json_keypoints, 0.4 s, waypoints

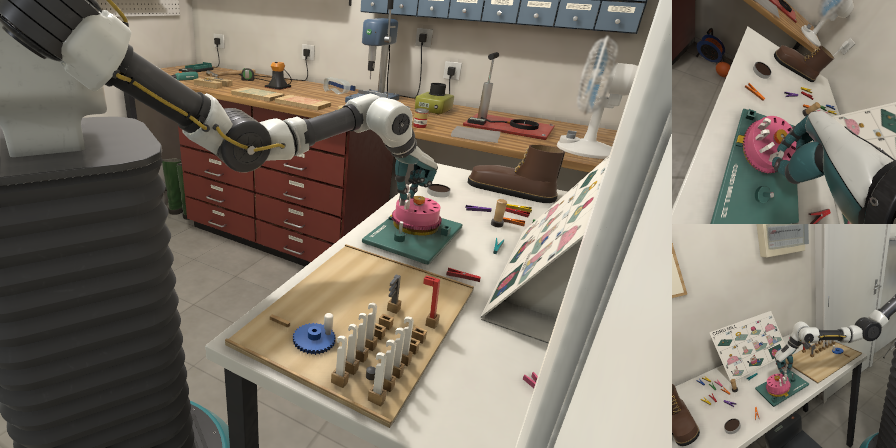R 679 -164 111, 0 1 -100, 99 14 1, 2, tips 17 34 124, 17 57 125, 6 45 63, -10 43 56, -22 42 51. Base. Camera -8 -953 535, 47 76 -45, 86 -51 5
{"arm": {"points": [678.7, -165.3, 230.5, 668.4, -165.7, 110.5, 689.8, -162.7, 110.6], "thumb": [16.7, 34.1, 124.0], "index": [16.9, 56.9, 125.2], "middle": [6.4, 44.6, 63.1], "ring": [-9.7, 43.2, 55.5], "little": [-21.6, 41.6, 51.1]}, "base": [0.0, 0.0, 0.000]}

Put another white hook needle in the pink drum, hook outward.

{"arm": {"points": [678.5, -153.6, 229.7, 668.6, -152.1, 109.7, 688.5, -154.1, 109.7], "thumb": [16.4, 35.6, 123.5], "index": [16.8, 55.4, 124.7], "middle": [6.3, 44.7, 63.1], "ring": [-9.8, 43.5, 55.3], "little": [-21.2, 41.6, 51.1]}, "base": [-0.1, 0.1, 0.000]}
